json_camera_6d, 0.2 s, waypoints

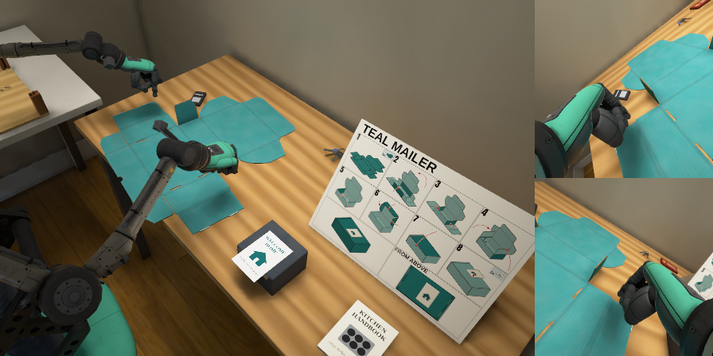R -124 -20 1061, -2 52 85, 76 -54 35, 0, tips 21 44 80, 17 48 125, 6 43 74, -10 40 66, -22 39 60. L -358 -268 1295, 19 73 65, -87 43 -23, 0, tips 21 -44 80, 18 -47 124, 7 -44 74, -10 -40 66, -22 -39 60. Base. Camera 848, 0 -69 -73
{"right": {"position": [-0.124, -0.020, 1.061], "rotation": [-0.648, -0.658, 0.384, 0.761, -0.545, 0.352], "gripper": 0.000, "thumb": [0.021, 0.044, 0.080], "index": [0.017, 0.048, 0.125], "middle": [0.006, 0.043, 0.074], "ring": [-0.010, 0.040, 0.066], "little": [-0.022, 0.039, 0.060]}, "left": {"position": [-0.358, -0.268, 1.295], "rotation": [0.452, 0.524, -0.722, -0.871, 0.433, -0.231], "gripper": 0.000, "thumb": [0.021, -0.044, 0.080], "index": [0.018, -0.047, 0.124], "middle": [0.007, -0.044, 0.074], "ring": [-0.010, -0.040, 0.066], "little": [-0.022, -0.039, 0.060]}, "base": [0.000, 0.000, 0.000]}

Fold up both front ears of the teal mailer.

{"right": {"position": [-0.122, -0.012, 1.054], "rotation": [-0.644, -0.652, 0.400, 0.765, -0.538, 0.354], "gripper": 0.000, "thumb": [0.022, 0.045, 0.081], "index": [0.017, 0.048, 0.125], "middle": [0.006, 0.044, 0.074], "ring": [-0.010, 0.040, 0.066], "little": [-0.022, 0.039, 0.059]}, "left": {"position": [-0.367, -0.270, 1.298], "rotation": [0.461, 0.533, -0.710, -0.870, 0.431, -0.241], "gripper": 0.000, "thumb": [0.021, -0.045, 0.080], "index": [0.017, -0.049, 0.124], "middle": [0.007, -0.044, 0.074], "ring": [-0.010, -0.040, 0.066], "little": [-0.022, -0.038, 0.061]}, "base": [0.000, 0.000, -0.001]}
